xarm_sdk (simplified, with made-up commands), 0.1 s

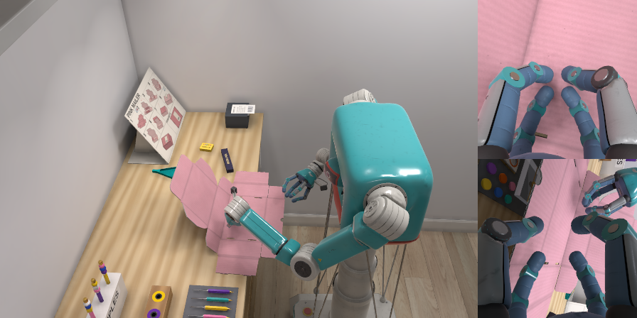R 266 -149 909, 72 57 -39, 66 -38 65, 40, tips 0 -26 124, 26 0 123, 0 27 124, -27 0 123. L 476 -43 895, 9 -57 -82, -63 -67 40, 16, tips 0 15 123, 15 0 123, 0 -14 123, -15 0 123. Base. Camera 366 1164 2196, 5 -77 -64, -100 -3 -5
right.set_servo_cartesian([266.2, -149.4, 909.1, 121.4, -40.7, 106.6])
right.set_gripper_position(267)
right.move_thumb(0.0, -26.3, 123.6)
right.move_index(26.4, 0.0, 123.0)
right.move_middle(0.0, 26.7, 123.6)
right.move_ring(-26.9, 0.0, 123.3)
left.set_servo_cartesian([475.7, -42.7, 895.4, 153.9, -24.4, -31.7])
left.set_gripper_position(105)
left.move_thumb(0.0, 14.7, 123.1)
left.move_index(14.5, 0.0, 122.6)
left.move_middle(0.0, -14.3, 122.9)
left.move_ring(-14.9, 0.0, 122.5)
base.move(0.0, 0.0, 0.0)

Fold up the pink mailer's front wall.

right.set_servo_cartesian([254.9, -151.2, 907.1, 120.5, -41.1, 107.6])
right.set_gripper_position(268)
right.move_thumb(0.0, -26.4, 123.5)
right.move_index(26.5, 0.0, 123.4)
right.move_middle(0.0, 26.8, 123.5)
left.set_servo_cartesian([476.8, -44.8, 875.9, 153.9, -24.6, -31.5])
left.set_gripper_position(106)
left.move_thumb(0.0, 15.0, 122.5)
left.move_index(15.3, 0.0, 122.7)
left.move_middle(0.0, -15.0, 122.8)
left.move_ring(-15.2, 0.0, 122.7)
